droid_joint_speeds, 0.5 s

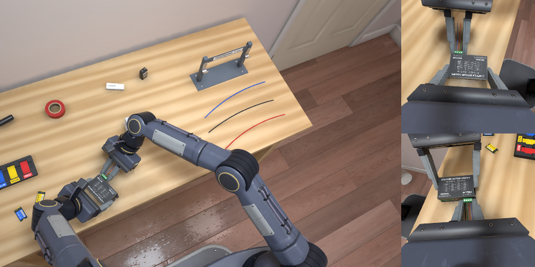R joints -23 74 0 43 24 69 86, 566 175 806, -22 61 -76, 94 34 0, 19. L joints 3 36 -21 94 44 55 59, 521 221 807, 22 -62 -75, -95 -32 0, 86. Torso joints 391. Camera 227 236 1956, 27 -32 -91, -45 -88 17

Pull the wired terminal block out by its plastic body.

[0.04, -0.01, 0.00, 0.00, -0.01, 0.03, -0.03, 1.00, 0.00, 0.00, 0.00, 0.00, 0.00, 0.00, 0.00, 0.31, 0.000]
